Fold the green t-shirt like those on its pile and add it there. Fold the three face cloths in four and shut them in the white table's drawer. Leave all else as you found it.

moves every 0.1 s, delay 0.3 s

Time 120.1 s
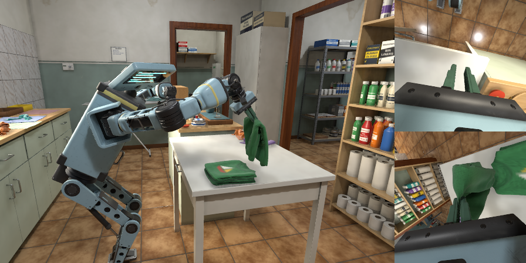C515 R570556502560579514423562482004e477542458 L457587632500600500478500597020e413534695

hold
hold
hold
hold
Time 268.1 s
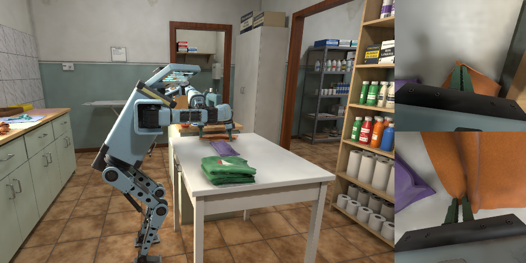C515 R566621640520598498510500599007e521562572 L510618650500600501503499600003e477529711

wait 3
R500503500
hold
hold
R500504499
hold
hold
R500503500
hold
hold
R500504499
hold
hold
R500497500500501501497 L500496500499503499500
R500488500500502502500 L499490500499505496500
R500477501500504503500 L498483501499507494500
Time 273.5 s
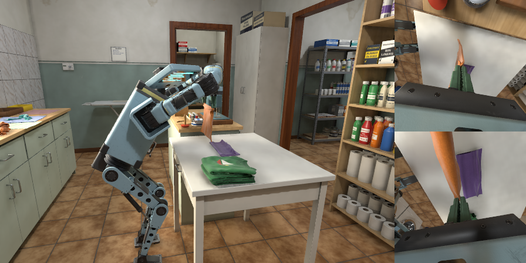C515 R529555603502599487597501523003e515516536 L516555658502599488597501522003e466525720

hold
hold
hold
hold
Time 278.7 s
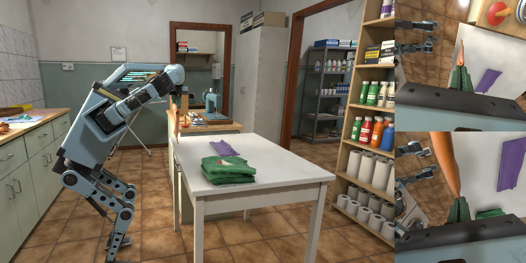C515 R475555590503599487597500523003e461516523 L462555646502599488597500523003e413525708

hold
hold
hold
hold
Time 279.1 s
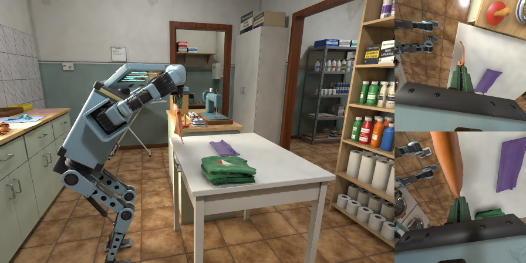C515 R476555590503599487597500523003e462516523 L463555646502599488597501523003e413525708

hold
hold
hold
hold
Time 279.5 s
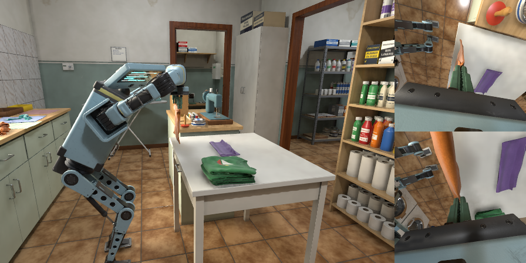C515 R476555590503599487597500523003e462516523 L463555646502599488597501523003e413525708

hold
hold
hold
hold
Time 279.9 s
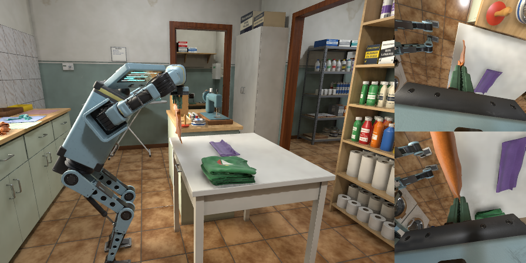C515 R476555590503599487597500523003e462516523 L463555646502599488597501523003e413525708

hold
hold
hold
hold
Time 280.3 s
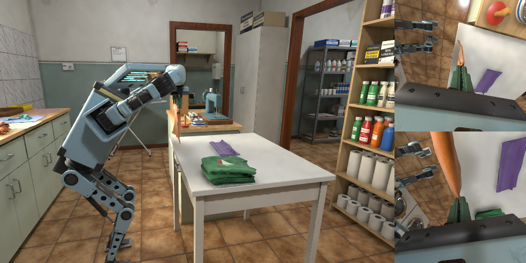C515 R476555590503599487597500523003e462516523 L463555646502599488597501523003e413525708

hold
hold
hold
hold
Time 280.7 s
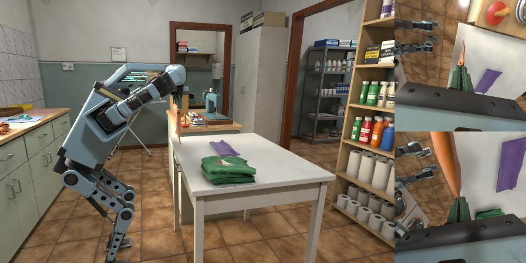C515 R476555590503599487597500523003e462516523 L463555646502599488597501523003e413525708

hold
hold
hold
hold
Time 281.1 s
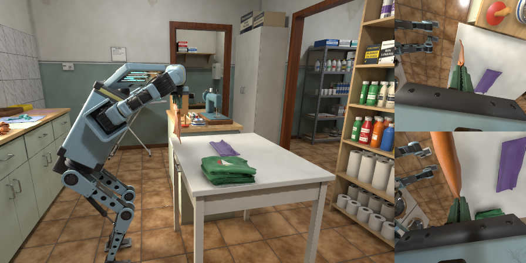C515 R476555590503599487597500523003e462516523 L463555646502599488597501523003e413525708

hold
hold
R501504500 L501505500
R502509500501500500500 L502510500
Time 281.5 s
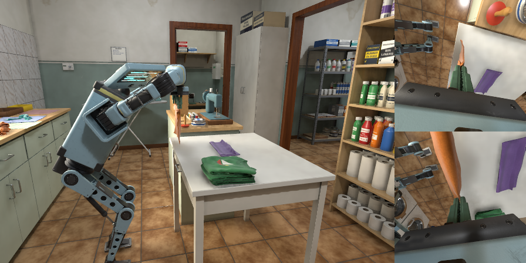C515 R476555590503599487597500523003e462516523 L463555646502599488597501523003e413525708

R504514501 L504515501501500500500
R506517501501500500500 L506518502
R507517502502500501500 L508518502501500500500
R509515502 L509515502501500500500
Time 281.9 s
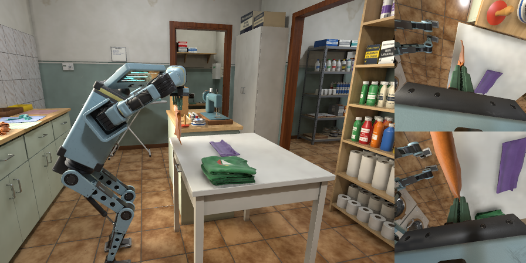C515 R477558591503599488597500523003e463518523 L464559646502599488597501523003e414527708

R512512503501501501500 L511513502
R514509504500501501500 L514510503500500502500
R516508504499500502500 L517508504
R518508504499500502500e502504509 L518508505500501502500
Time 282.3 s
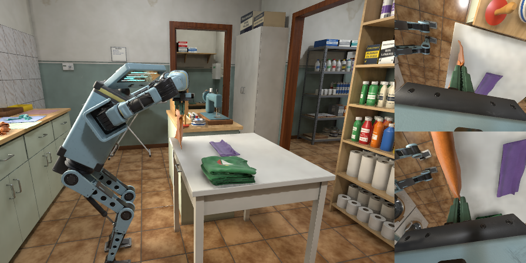C515 R481565591501599490597501523003e465522523 L468566647502599490597501523003e416530708

R518509504500500502500 L518508505499501502500
R518508505500500502500 L518508504499500502500
R518509505 L518510504
R517511504 L517511504e506502494
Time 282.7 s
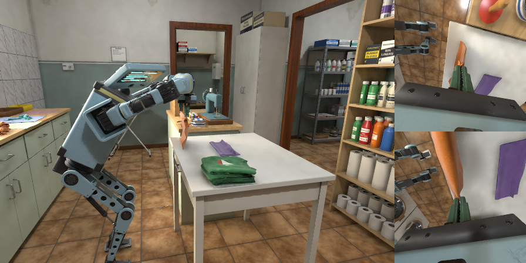C515 R489569593498599489597505523003e466525527 L475570649498599488597505522003e420533705

R515512504 L516511504
R515512504 L515511504
R515513503 L515513504
R514513503500500499500 L515513503
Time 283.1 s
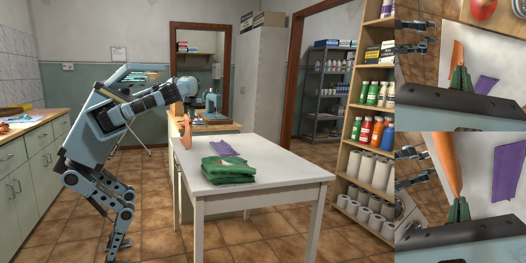C515 R496573595497599489597506523003e468529531 L483574650497599488597506523003e423534702

R514514503 L514514503500500499500
R513514503 L513515503
R513515504500500499500 L513515503501500499500
R513516503e501506507 L513515503
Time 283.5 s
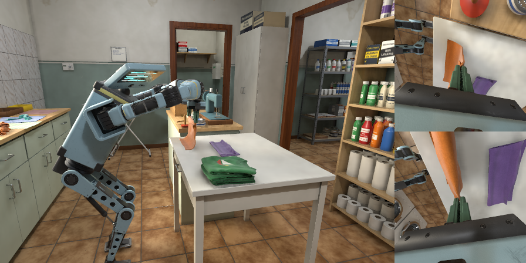C515 R503579596497599489597505523003e469533535 L489581652497599488597505523003e426538700

R513515503501500499500 L513515503500500499500
R513514504501500498500 L512515503500500498500
R512515503 L513515503
R512515503501500498500 L513515503501500498500
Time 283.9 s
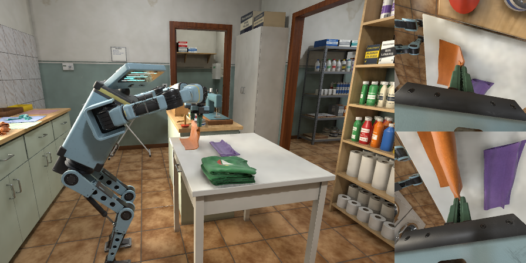C515 R508586598498599489597504523003e470536538 L495587653499599489597504523003e429541698

R513516503 L513516503501500498500
R513516503500501498500 L513515503
R512515504 L512515504500500499500
R512515503500500499500 L512515503
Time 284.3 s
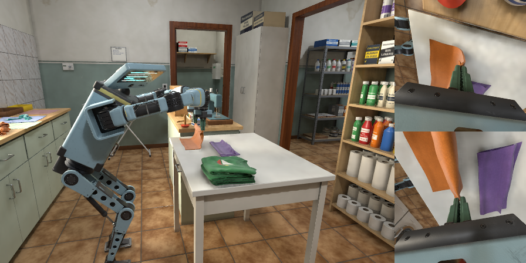C515 R514593599501599490597502523003e471540541 L501594654501599490597501523003e431545695

R510512502 L510512502
R506509501 L507509501
R503504501 L503505501
hold
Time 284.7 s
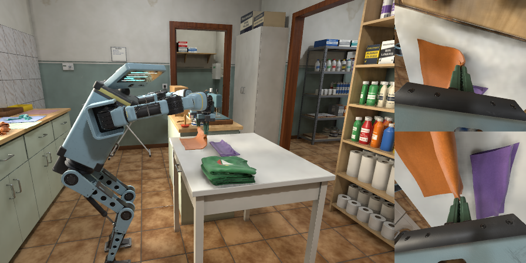C515 R519599600502599490597500523003e471545545 L506601656502599490597501523003e433548692

R500500500
L500499500
hold
hold
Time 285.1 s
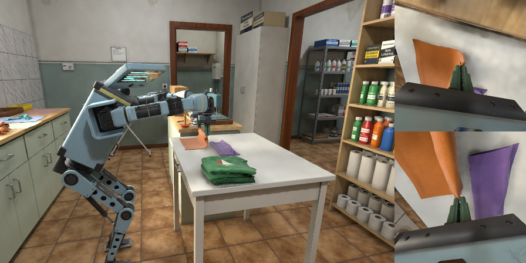C515 R520601601502599490597500523003e471545546 L506602656502599490597500523003e434549692

hold
R496500499500500502500 L495500499500501502500
R490501498500500504500 L490501498500501504500
R485502497499501506500e501499495 L485503498499500506500
R481503497499501509500e501500496 L482504498499501508500
R480505497499501510500e501503497 L480505497499501509500
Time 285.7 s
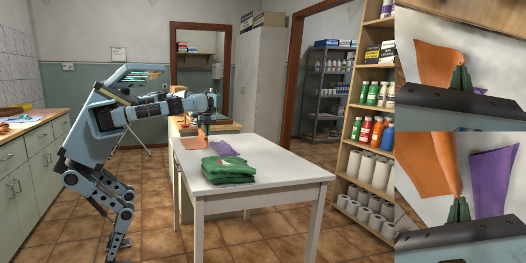C515 R519601600500599490597502523003e471546545 L505602656500599490597502522003e434549692

R480507496498501510500 L480507496498501510500
R481506495498500511500 L480507496498501511500
R481508495497500512500 L481508496498501512500
R482509495497501512500 L482509495497500512500
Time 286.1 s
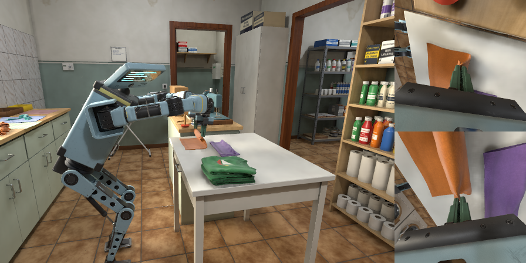C515 R510603599488599488597515521003e472547543 L497604654488599488597514522003e433550694

R482510496497501511500 L482510495497500512500
R482510496497500511500 L482511496497501512500
R483511496497500512500 L483511497497501512500
R485511496497501512500 L484512497497500511500
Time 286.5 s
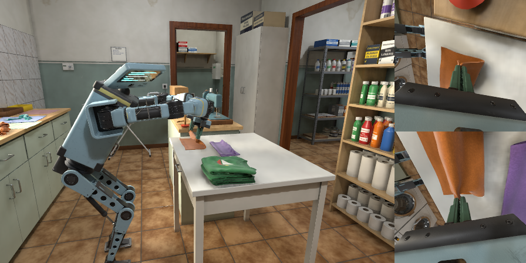C515 R502606597471594485593532520003e472551544 L489607652471595484593531520003e434554693

R486512496497501510500 L486512496498500510500
R489510497498500507500 L490511497499501508500
R493508498499500504500 L493508498499501505500
R497504499500500502500
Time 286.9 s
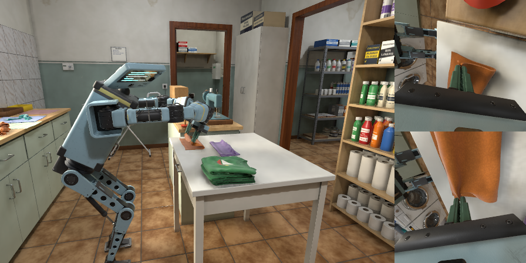C515 R495611595455587481586548517003e472557545 L481612651456588481586548518003e435559692

R499501500
L500500500
R500500500
R499500500500500500527 L500500500500499500527
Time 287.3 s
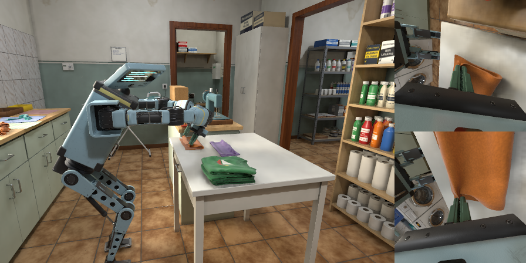C515 R492614595450585480583553517003e472559545 L479615650450584480583553516003e435561691

R497500499e501496498 L498500500
R495499499 L495499500
L496499499
hold
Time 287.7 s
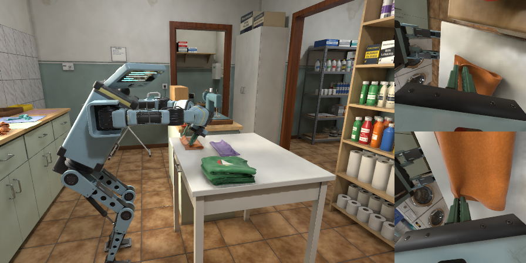C515 R492614595450585480583553517003e472558545 L478615650450584480583553517024e435561692

R500500500
hold
hold
hold
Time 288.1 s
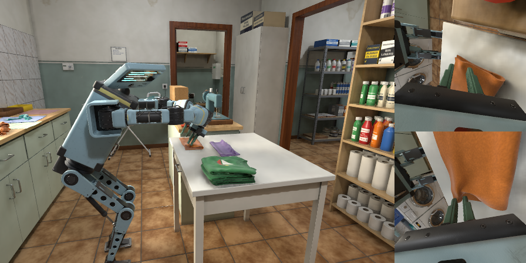C515 R491614594450585480583553517027e473558544 L477615650450584480583553517030e434561692

hold
R501494501500500497500 L501494501501500496500
R503487501501499493500 L503487501502499492500e496484509
R505478501503499488500 L505479502503499488500e492479513
R507474501504499485500 L506473501503500486500
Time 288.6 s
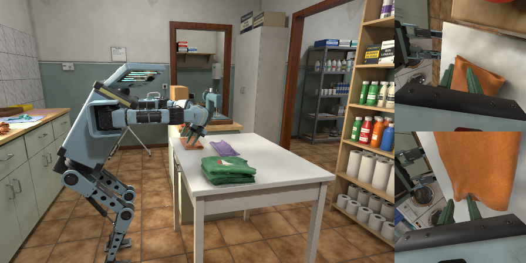C515 R491613595452585480584551517030e473557543 L478614650452586480584551517030e434560693

R508471501504499484500 L507470502504500484500
R508472502503500485500e497475486 L508472502504499484500
R507477502503500488500e497479490 L506477501503499488500
R504484501502499491500e498485494 L504484501502499492500
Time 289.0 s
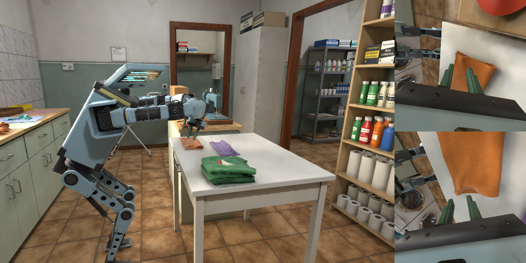C515 R494602595471594484593532521030e473548536 L480603651472595485593531520030e430551699

R503492500 L503492501501500495500
R501497501501500499500
hold
hold
